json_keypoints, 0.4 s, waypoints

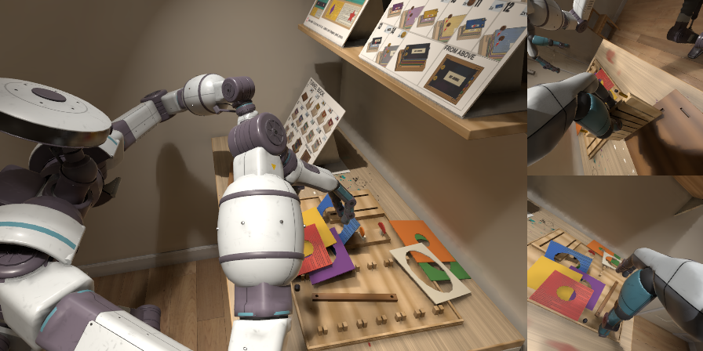R 680 -135 241, 0 0 -100, 100 0 0, 119, tips 21 -13 152, 30 130 154, 6 130 155. L 620 279 154, 36 7 -93, 13 98 13, 8, tips 22 -41 153, 31 -68 155, 6 -70 154. Base. Camera 501 -715 746, 11 83 -54, 99 -16 -5
{"right": {"points": [680.3, -135.5, 360.6, 610.8, -135.4, 240.6, 749.8, -135.5, 240.5], "thumb": [21.3, -13.5, 151.9], "index": [30.0, 129.6, 153.6], "middle": [5.7, 130.2, 154.5]}, "left": {"points": [576.1, 270.1, 265.8, 621.5, 292.7, 156.2, 617.9, 265.2, 152.6], "thumb": [21.7, -41.0, 152.5], "index": [31.0, -68.5, 155.2], "middle": [5.5, -70.3, 154.2]}, "base": [0.0, 0.0, 0.000]}

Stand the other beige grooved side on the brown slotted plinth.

{"right": {"points": [680.3, -135.4, 360.6, 610.7, -135.4, 240.6, 749.7, -135.5, 240.5]}, "left": {"points": [569.3, 273.0, 257.7, 616.2, 288.5, 147.9, 613.6, 268.7, 145.8], "thumb": [24.1, -68.0, 142.5], "index": [29.1, -48.7, 146.8], "middle": [6.2, -61.4, 150.0]}}
